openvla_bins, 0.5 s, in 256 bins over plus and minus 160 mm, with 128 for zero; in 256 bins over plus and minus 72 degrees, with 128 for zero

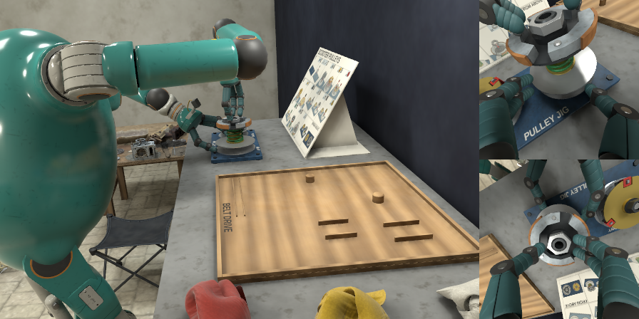R -19 -135 1300, 8 94 33, 30 -34 89, 43, tips 0 -30 146, 12 29 146, -12 30 147. L -59 -60 1355, 83 55 -7, -44 58 -69, 80, tips 0 49 145, 12 -48 147, -12 -48 147. Base. Camera 441, -7 -94 -34

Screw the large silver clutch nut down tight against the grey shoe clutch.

128 133 129 128 128 128 58 128 132 128 128 122 128 128 121 128 128 128 128 128 128 128 153 128 128 128 128 128 128 128 128 128 128 128 128
